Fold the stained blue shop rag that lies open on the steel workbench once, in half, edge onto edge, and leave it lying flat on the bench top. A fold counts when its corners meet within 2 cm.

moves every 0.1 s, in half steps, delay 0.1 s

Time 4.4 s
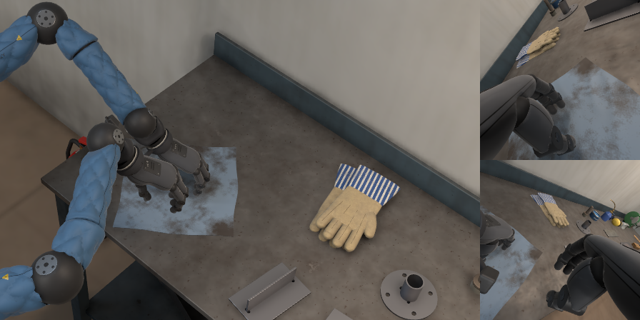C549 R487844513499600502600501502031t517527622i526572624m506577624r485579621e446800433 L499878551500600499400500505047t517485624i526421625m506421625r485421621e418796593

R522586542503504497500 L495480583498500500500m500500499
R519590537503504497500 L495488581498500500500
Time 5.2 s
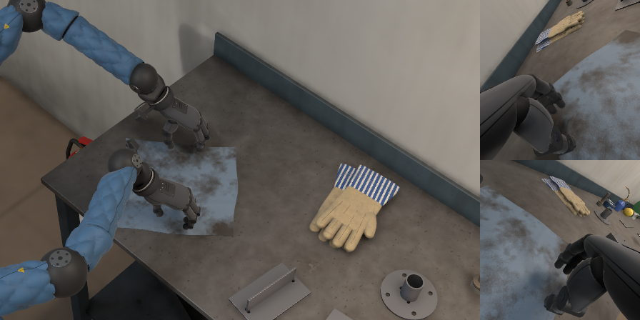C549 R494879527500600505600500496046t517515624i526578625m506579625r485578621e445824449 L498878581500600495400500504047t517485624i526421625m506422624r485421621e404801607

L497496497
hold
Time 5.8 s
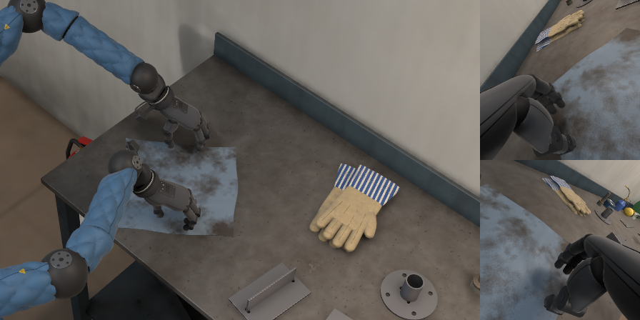C549 R494879527500600505600500496046t517515624i526578625m506579625r485578621e445825450 L498878581500600495400500504047t517485624i526421625m506422624r485421621e404802607

hold
R498506499t500501500i500499500m500499500r500499500 L495506497t500497500i500501500r500501500
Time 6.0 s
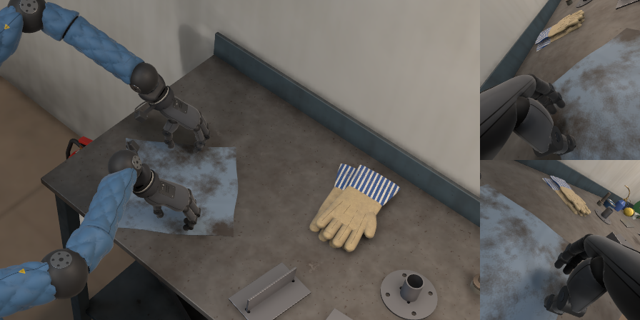C549 R494879527500600505600500496046t517515624i526578625m506579625r485578621e445825450 L498878581500600495400500504047t517485624i526421625m506422624r485421621e404802607

R498516499 L494516499500498500500t500493499i500504500m500501500
R498518499500498500500 L494520499t500498500i500501500
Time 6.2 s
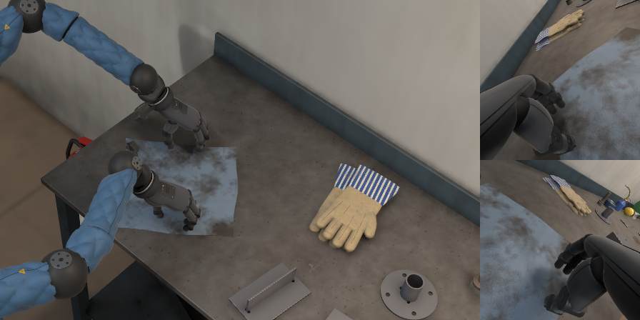C549 R494880527500600505600500496046t517516624i526578625m506578625r485578621e445826450 L497880581500600495400500504045t517484624i526422625m506422624r485422621e404802607

R500516498 L496518499500498498500t500502500
R500514498502498500500 L496516499i500499500
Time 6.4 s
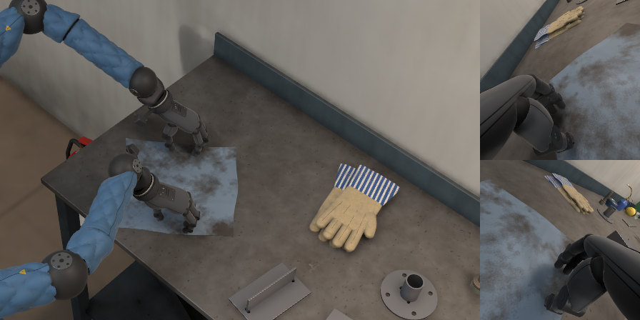C549 R494882527500600505600500497045t517516624i526577625m506578625r485578621e445827450 L497882581500600495400500503041t517481623i526423625m506422624r485422621e404803607

R498512499 L498512499500498500500t500502500
L498508499
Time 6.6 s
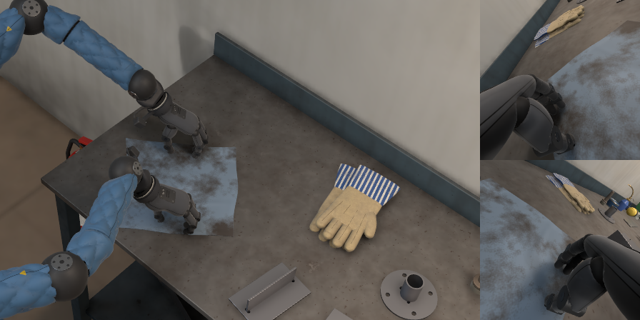C549 R494884527501600506600500497045t517516624i526577625m506577624r485578621e445828450 L497884581501600495400501503044t517483623i526423625m506423624r485422621e405803608

Lm500500501
hold
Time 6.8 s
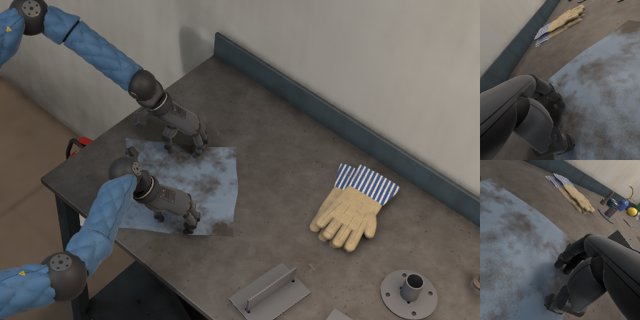C549 R494884527501600506600499497044t517516624i526577625m506578624r485578621e445828450 L497884581501600495400501502044t517483623i526423625m506423624r485422621e405804607

R497508497t499500500 Lm500499501
Rt500502500i500496500m500498501r500497500 Lt500498501i500503500m500502501r500503500
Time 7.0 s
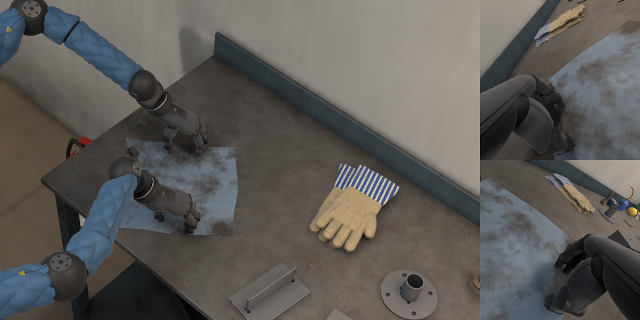C549 R494884527501600506600500497045t517516624i526577625m506577624r485578621e445828450 L497884581501600495400501502044t517484623i526423625m506424624r485422621e405804607

Rt500505500i499494500m500496501r500495500 Lt500495500i500505500m500504500r500505500
Rm500496500r500495500 Lm500505500r500505500
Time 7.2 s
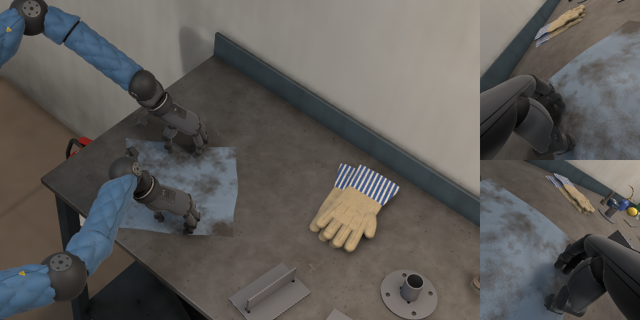C549 R494884527501600506600500497043t517517624i526575625m506577624r485576621e445828450 L497884581501600495400501502043t516484624i526424625m506424624r485423621e405804607

Ri499494500m500495500r500494500 Lt500495500i500505500m500505500r500505500
Rt500504500i499494500m500495500r500494500 L496508499t501495500i500505500m500504500r500505500
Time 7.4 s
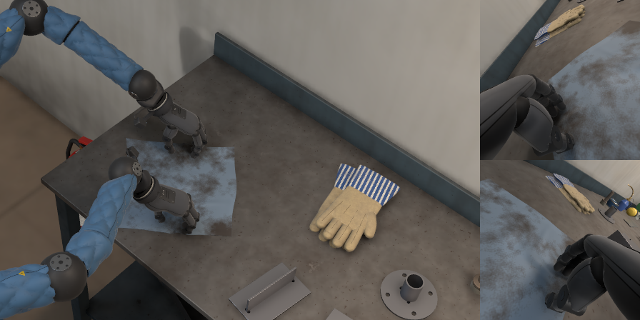C549 R494884527501600506600500497037t517519624i526572625m506574624r485573621e445828450 L497884581500600495400501502037t516482623i526427625m506428624r485427621e405804607

Rt500504500i499494500r500494500 Li500505500m500504500r500505500
Rt500505500i499494500m500496501r501494500 Lt501495500i500505500m500504500r500505500
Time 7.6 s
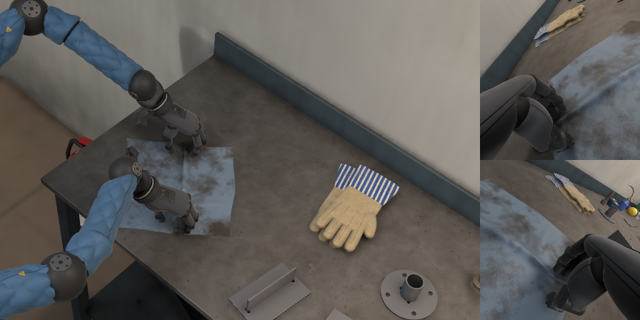C549 R494884527500600506600500497033t517520624i525568625m506570624r485569621e445828450 L497884581500600495400500502033t516480624i526430625m506430624r485430621e405804607

Rt500505500i499494500m500496501r501494500 Li500505500m500504501r500505500
Rt500505500i499493500m500496501r501494500 Lt500495500i500505500m500504501r500505500
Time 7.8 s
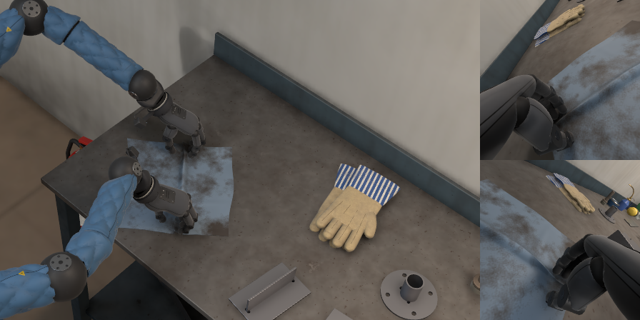C549 R494884527500600506600500497028t517522624i525564625m506568624r486565621e445828450 L497884581500600495400500502029t517479624i525433625m506433624r486433621e405804607

Rt500505500i499493499m500496500r501494500 Lt500495500i500505500m500504500r500505500
Rt500505500i499493499m500495500r501494500 Lt500495500i500505500m500505500r500505500
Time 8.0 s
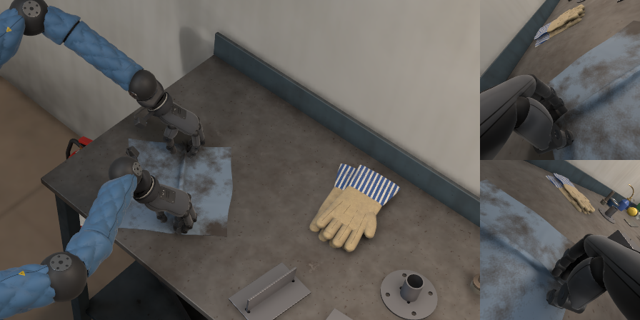C549 R494884527500600506600500497022t517524624i525560625m506565624r486562621e445828450 L497884581500600495400500502024t517476624i525436625m506436624r486436621e405804607

Rt500506500i499494500r501494500 Lt500495500i500505500m500504500r500505500
Rt500506500i500495500m500496500r501494500 Lt500494500i500505500m500504500r500506500
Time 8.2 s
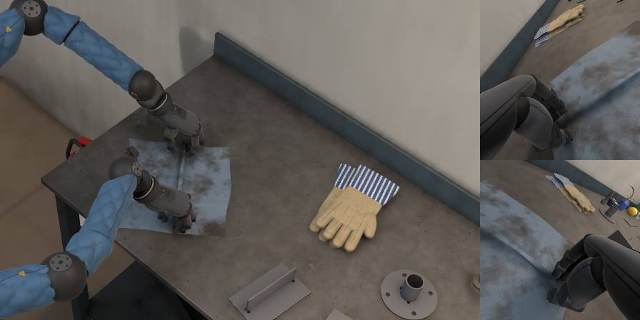C549 R494884527500600506600500497016t517526624i524556625m506562624r486558621e445828450 L497884581500600495400500502019t516475624i525439625m506439624r486439621e405804607

Rt500506500i499495500m500496501r501494499 Lt500494500i499505500m500504500r500506500
Rt500506500i499494499m500496501r501494499 Lt501494500i499506500m500504501r501506500
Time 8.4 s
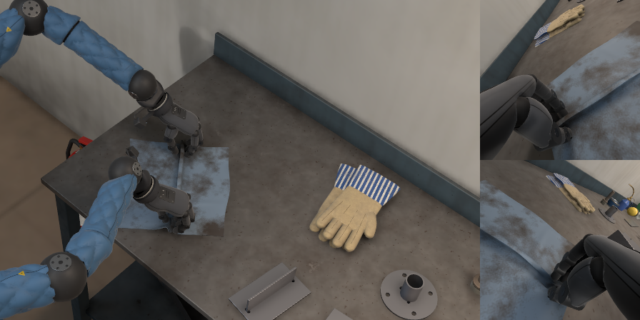C549 R494884527500600506600500497010t517529624i524553625m506559624r487554622e445828450 L497884581500600495400500502013t516472624i524442625m506441624r487443621e405804607

Rt500506500m500496501r501494500 Lt501494500i499506500m500504501r501506500
Rt500507500i500496499m500495500 Lt500494500i499506500m500505501r501506500
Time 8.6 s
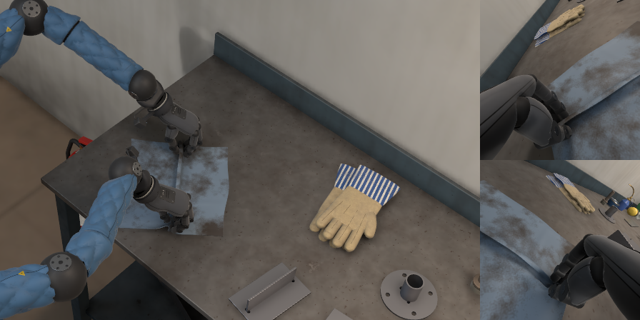C549 R494883527500600506600500497004t517532624i524550625m506556624r487550621e445828450 L497884581500600495400500502007t517469624i524446625m506444624r487446621e405804607

Rt500507499m500495500r500498500 Lt500494500i499506499m500505500r500505500
Rt500502499m500495500 Lt500494500m500505500
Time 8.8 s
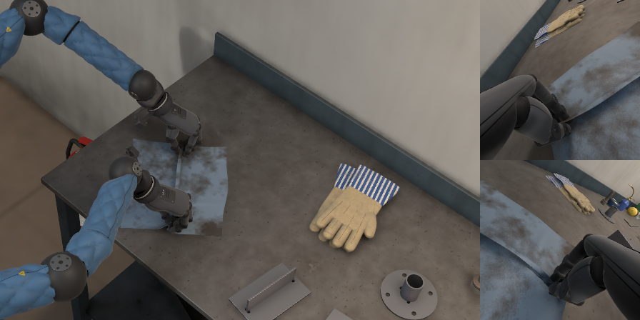C549 R494883527500600506600500497000t517534624i524550625m506553624r487548621e445828450 L497884581501600495400501502001t517465624i524449625m506448624r487450622e405804607

Rm500495500 Lm500504500
Rt500511497i500495498m500499499 Lt502484495i499510496m500504498
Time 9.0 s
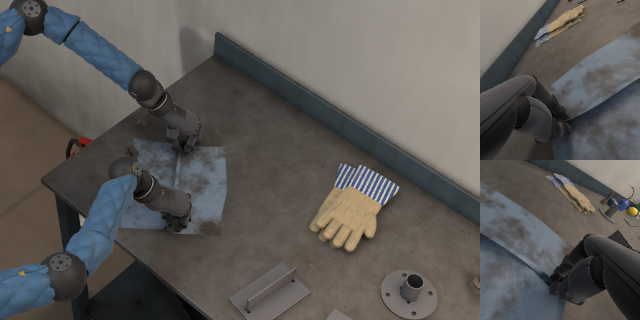C549 R494883527500600506600500497000t517534624i524550625m506550624r487547621e445828450 L497883581501600495400501502000t517465625i524449625m506450625r487452621e405804607

Rt502526491i499487494m500497497 Lt504470486i498519491m500508495
Rt505538482i498480490m500493495 Lt506460478i498525487m500511493
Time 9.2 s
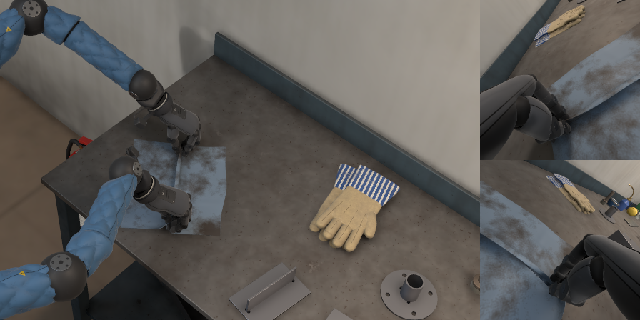C549 R494884528500600506600500497000t517535624i524550625m506549624r487548621e445828450 L497884581501600495400501502000t517464624i524449625m506450625r487452621e405804607

Rt506539480i498477489m500491495
R499506496 L496506501t506461479
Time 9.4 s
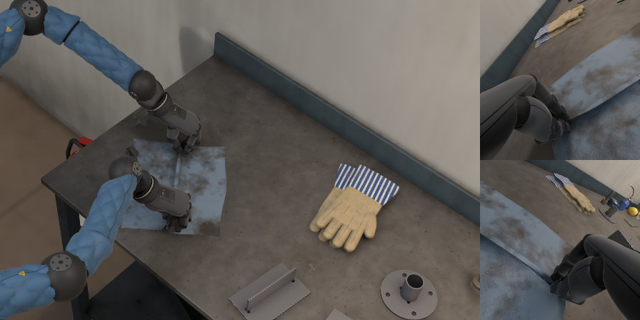C549 R494884528500600506600500497000t516537624i524550625m506551624r487548621e445828450 L497884581501600494400501502000t516463624i524450625m506450624r487452621e405804607

R499498496t506538480 L496496501
R499486496t506538480i498477488m500490495 L496482501
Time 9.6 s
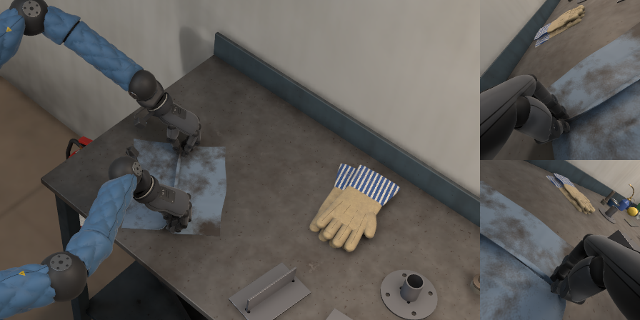C549 R494884528500600506600500497000t516538623i524549624m506550624r487548621e445828450 L497884581500600494400500502000t516463624i524449625m506450624r487452621e405804607

R497470495 L496466499
R497458495 L495456497
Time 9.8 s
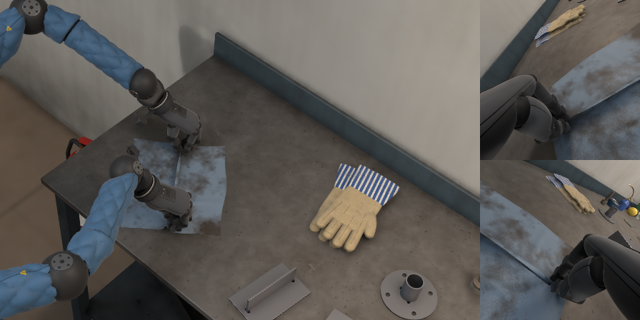C549 R495882528500600506600500497000t516539623i524549624m506551624r487548621e445828450 L497882582500600494400500502000t516463624i524449625m506450624r487452621e405803607

R497454495t507538480m500489494 L495454497
R497458497 L498458499
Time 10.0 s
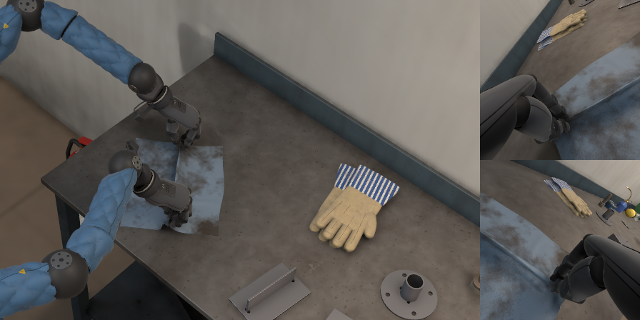C549 R494877527500600506600500497000t516539623i524549624m506551624r487548621e445825449 L497877581500600495400500502000t516463624i524449625m506450624r487452621e403801608

R499474496 L498474500
hold
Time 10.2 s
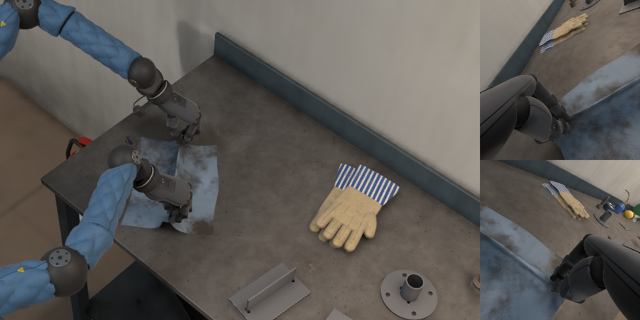C549 R494873527500600506600500497000t516539623i524549624m506551624r487548621e445823449 L497873581500600495400500502000t516463624i524449625m506450624r487452621e402800608

R499496496
hold
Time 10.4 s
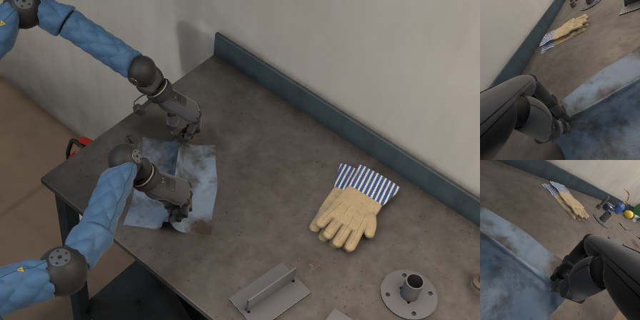C549 R494873527500600506600500497000t516539623i524549624m506551624r487548621e445822449 L497873581500600494400500502000t516463624i524449625m506450624r487452621e402799608

L498496499
R501494498500500498500 L500492498501500498500
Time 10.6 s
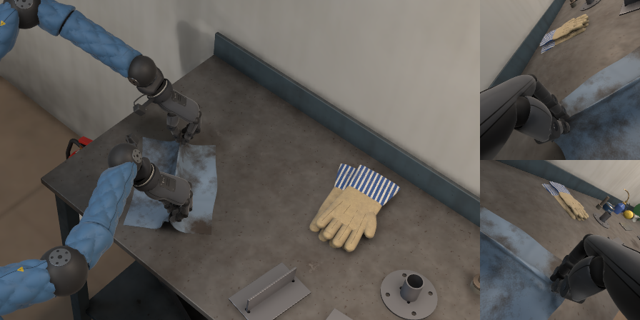C549 R494873527500600506600500497000t516539623i524549624m506551624r487548621e445822449 L497873581500600495400500502000t516463624i524449625m506450624r487452621e402799608

R516470496499500486500 L516468498501500485500
R532444497499502471500 L532444497499498471500
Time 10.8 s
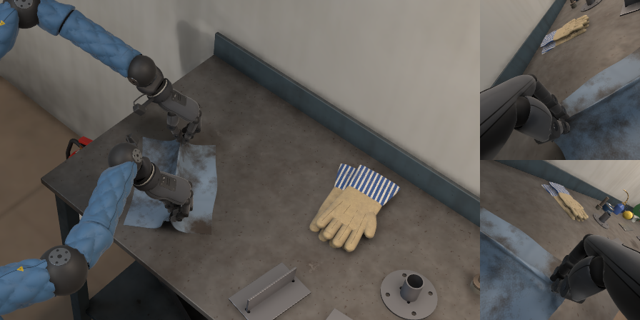C549 R495872527502600505600498497000t516539623i524549625m506551624r487548621e445822449 L498871581502600495400502502000t516463624i524449625m506450624r487452621e402799608

R540432497500502465500 L538432497500498465500
R540430495500502465500 L538432497500498467500
